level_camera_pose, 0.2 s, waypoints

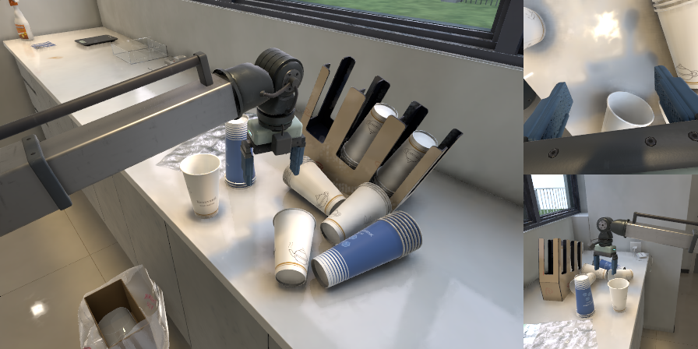R 14 407 628, -5 99 12, 94 0 35, 94. Camera 536, -1 55 84, 100 2 0
R504602407495599512594500535094

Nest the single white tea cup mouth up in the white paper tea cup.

R509596398498599513600500510094
